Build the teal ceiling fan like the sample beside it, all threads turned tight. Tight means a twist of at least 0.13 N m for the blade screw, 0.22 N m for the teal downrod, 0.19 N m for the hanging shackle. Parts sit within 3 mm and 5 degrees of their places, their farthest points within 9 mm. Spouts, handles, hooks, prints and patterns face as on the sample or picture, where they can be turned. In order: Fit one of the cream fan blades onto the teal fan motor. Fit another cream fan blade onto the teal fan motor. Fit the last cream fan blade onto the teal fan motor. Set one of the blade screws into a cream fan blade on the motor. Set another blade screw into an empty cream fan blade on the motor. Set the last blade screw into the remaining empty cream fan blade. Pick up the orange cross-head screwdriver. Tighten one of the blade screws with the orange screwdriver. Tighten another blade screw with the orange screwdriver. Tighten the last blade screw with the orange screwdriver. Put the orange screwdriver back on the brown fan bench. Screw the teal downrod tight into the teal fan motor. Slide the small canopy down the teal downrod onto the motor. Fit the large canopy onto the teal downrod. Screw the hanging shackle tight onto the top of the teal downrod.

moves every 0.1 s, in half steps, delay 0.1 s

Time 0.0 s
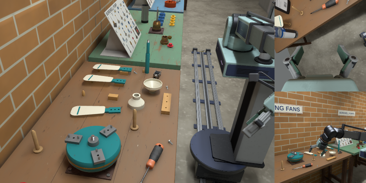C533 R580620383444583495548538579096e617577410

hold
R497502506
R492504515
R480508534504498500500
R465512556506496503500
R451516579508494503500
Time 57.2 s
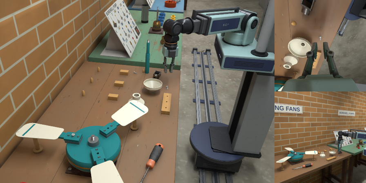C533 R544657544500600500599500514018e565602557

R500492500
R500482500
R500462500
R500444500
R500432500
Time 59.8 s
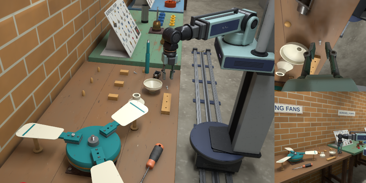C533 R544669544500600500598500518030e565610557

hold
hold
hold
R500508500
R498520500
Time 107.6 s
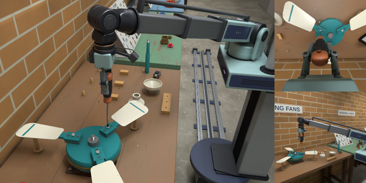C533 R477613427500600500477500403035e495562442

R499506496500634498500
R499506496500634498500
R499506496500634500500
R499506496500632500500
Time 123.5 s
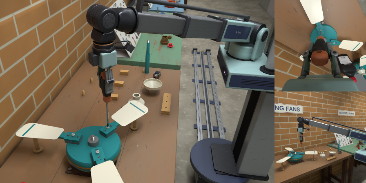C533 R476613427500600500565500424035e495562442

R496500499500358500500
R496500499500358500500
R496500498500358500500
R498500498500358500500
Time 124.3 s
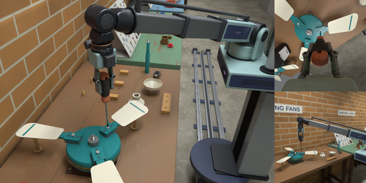C533 R475613426500600500571500571035e494562441

R500510500500472500500
R500506502500520500500
R500502502500570500500
R502502502500608500500
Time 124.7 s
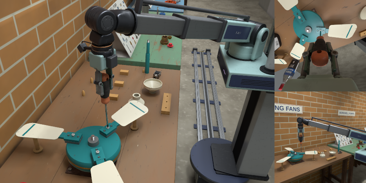C533 R475614426500600500560500580035e494563441

R502502502500630500500
R501502504500640500500
R502502502500642500500
R504502502500640500500
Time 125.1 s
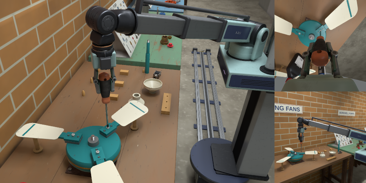C533 R475614427500600500598500518035e494563442

R504502501500640500500
R504502501500640500500
R504502501500640500500
R504502501500640498500
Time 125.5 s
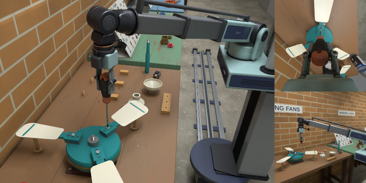C533 R476614427500600500580500440035e495563442

R504502499500642500500
R502502498500642500500
R502502496500640500500
R502502496498640498500
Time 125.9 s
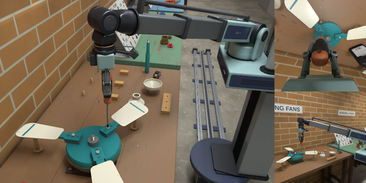C533 R476614427499600500509500400035e496563442

R501502496498640500500
R501502496500640500500
R501502496500640500500
R499502496500642500500
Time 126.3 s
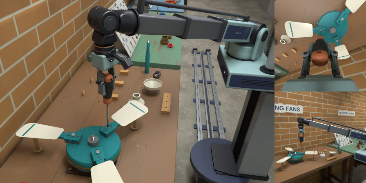C533 R477614426500600500433500426035e496563441

R499502496498642500500
R499502496500640500500
R496502498500640500500
R496502498500636500500
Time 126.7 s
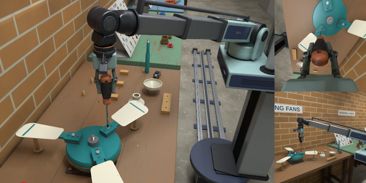C533 R476614425500600500400500499035e495563441

R496502499498614500500
R498502500498584500500
R498502500500548500500
R500502500500522500500
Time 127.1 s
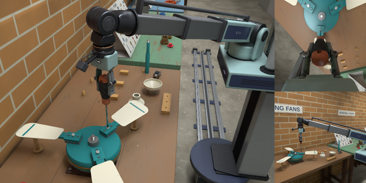C533 R476614425500600500419500558035e495563440

hold
R500502500
hold
hold
R500496500500484500500
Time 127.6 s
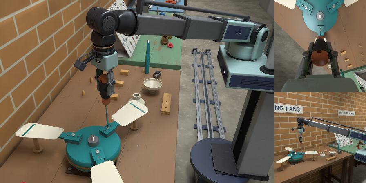C533 R476614425500600500422500563035e495563440

R500492500500462500500
R502490500500424500500
R504492501500392500500
R504498501500370500500
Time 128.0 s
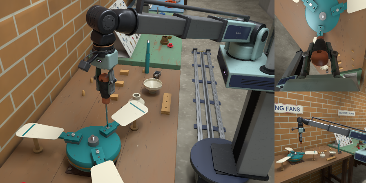C533 R476613425500600500408500540035e495562440

R504500502500362500500
R502500502500360500500
R501500504500358500500
R501498504500358500500
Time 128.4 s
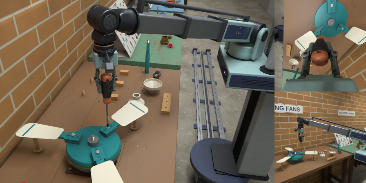C533 R476613426500600500408500461035e496562441

R501500504500358500500
R499498504500358500500
R499500504500358500500
R498500504502358500500
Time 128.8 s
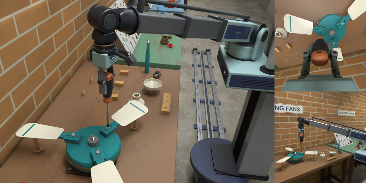C533 R477613426500600500467499406035e496562442

R498500504502358500500
R496500501500358500500
R496500501500360500500
R496500501500360500500
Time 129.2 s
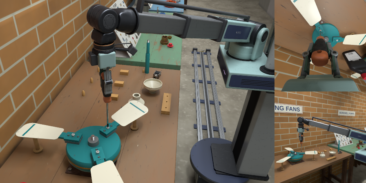C533 R476613427500600500548500412035e495562442

R496498499500358500500
R496498499500358500500
R496500498500358500500
R498500498500358500500
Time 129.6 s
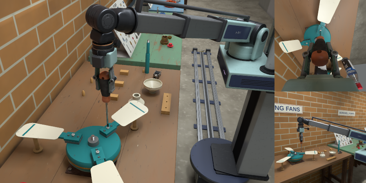C533 R475613427500600500597500476035e494562442

R498500498500358500500
R498500498500358500500
R498500498500364500500
R499506496500388500500
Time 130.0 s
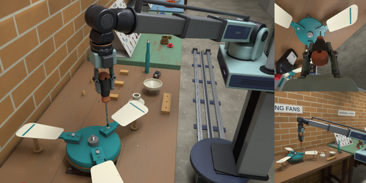C533 R475613426500600500583500556035e494562442

R500510498500422500500
R500508498500472500500
R502504500500520500500
R502502502500570500500
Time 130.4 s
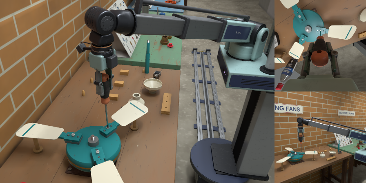C533 R475614426500600500554500584035e494563441

R501502504500608500500
R501502504500630500500
R501502504500638500500
R502502502500640500500
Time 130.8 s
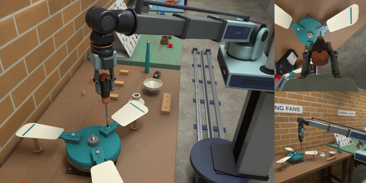C533 R475614427500600500593500537035e494563442

R502502502500640500500
R504502501500640498500
R504502501500640498500
R504502499500640500500
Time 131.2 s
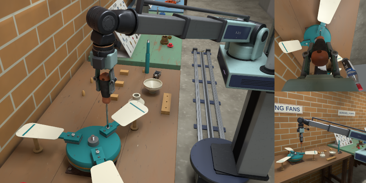C533 R476614427500600500590500457035e495563442

R504502499500642500500
R504502499500642500500
R502502498500640498500
R502502496500640498500
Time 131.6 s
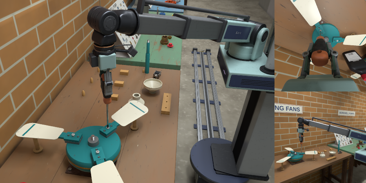C533 R476614427499600500529500404035e495563442

R502502496500640500500
R502502496500640500500
R501502496500640500500
R499502496498642500500
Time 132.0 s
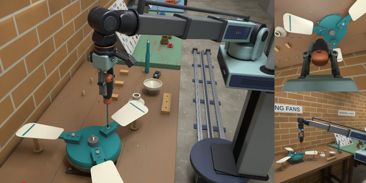C533 R477614426499600500450500413035e496563441

R499502496498642500500
R499502496500640500500
R499502496500640500500
R496502498500640500500
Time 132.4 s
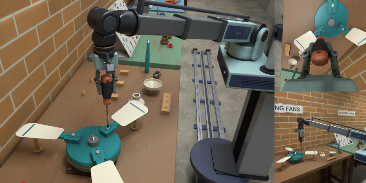C533 R476614425500600500402500479035e495563441

R496502499498636500500
R496502499498614500500
R498502500500584500500
R498502498500548500500
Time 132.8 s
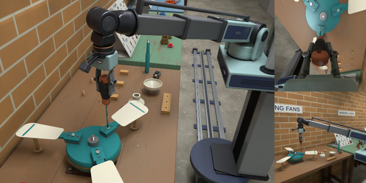C533 R476614425500600500414500551035e495563441

R500502498500522500500
R500502500
hold
hold
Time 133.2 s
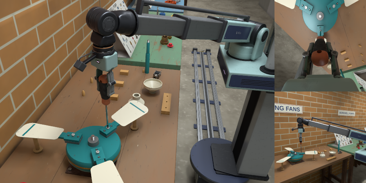C533 R476614425500600500422500563035e495563440

R500496500500484500500
R500492500500462500500
R502490500500424500500
R504492501500392500500
R504496501500370500500
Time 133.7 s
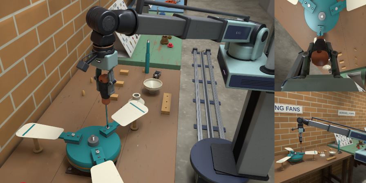C533 R476613425500600500412500547035e495562440

R504500502500362500500
R502500502500360500500
R501500504500358500500
R501500504500358498500
